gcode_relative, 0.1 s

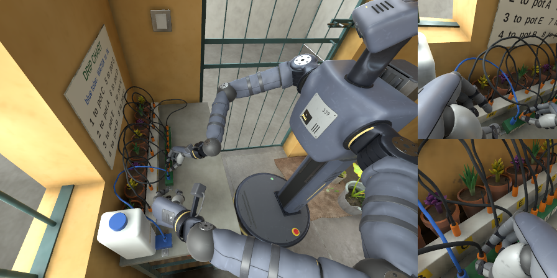R 656 -40 56, 57 32 -76, 50 -87 2, 2, tips 16 34 124, 16 59 125, 6 44 67, -10 41 61, -21 40 54. L 643 147 201, -16 -74 -65, -98 21 0, 8, tips 15 -30 124, 15 -63 125, 6 -43 74, -10 -40 66, -22 -39 60. Base. Camera 606 415 751, -16 -64 -75, -98 18 6

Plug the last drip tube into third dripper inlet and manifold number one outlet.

T1 G91 G1 X0.2 Y-0.2 Z1.5 A0.0 B0.0 C0.0 S9.1
T1 M100 (ring) 0.1 -0.1 1.1
T2 G91 G1 X0.0 Y0.0 Z0.0 A0.0 B0.0 C0.0 S8.2
